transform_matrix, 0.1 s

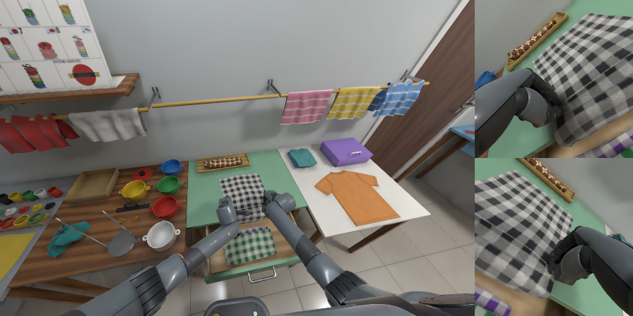R 561 -216 795, 0 2 -100, 100 8 0, 0, tips 17 44 121, 24 55 123, 6 54 122, -14 43 56. L 542 -2 796, 0 -1 -100, -100 -8 0, 0, tips 17 -42 122, 24 -56 123, 6 -53 122, -14 -43 56. Base. Head -6 45. Camera 129 -7 1606, 71 -7 -70, -10 -100 0
right matrix: -0.085 0.996 -0.005 0.561 0.996 0.085 0.021 -0.216 0.022 -0.003 -1.000 0.795; gripper: 0.000; thumb: 0.017 0.044 0.121; index: 0.024 0.055 0.123; middle: 0.006 0.054 0.122; ring: -0.014 0.043 0.056
left matrix: 0.082 -0.997 -0.002 0.542 -0.997 -0.082 -0.005 -0.002 0.005 0.003 -1.000 0.796; gripper: 0.000; thumb: 0.017 -0.042 0.122; index: 0.024 -0.056 0.123; middle: 0.006 -0.053 0.122; ring: -0.014 -0.043 0.056
base: 0.000 0.000 0.000
head: -0.098 0.781

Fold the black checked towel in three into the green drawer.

right matrix: -0.084 0.996 -0.010 0.560 0.996 0.084 0.019 -0.217 0.020 -0.009 -1.000 0.799; thumb: 0.020 0.060 0.114; index: 0.023 0.045 0.119; middle: 0.006 0.046 0.119; ring: -0.013 0.043 0.056
left matrix: 0.084 -0.996 -0.008 0.543 -0.996 -0.084 -0.001 0.000 0.000 0.008 -1.000 0.800; thumb: 0.020 -0.061 0.113; index: 0.023 -0.045 0.120; middle: 0.006 -0.047 0.119; ring: -0.013 -0.043 0.056
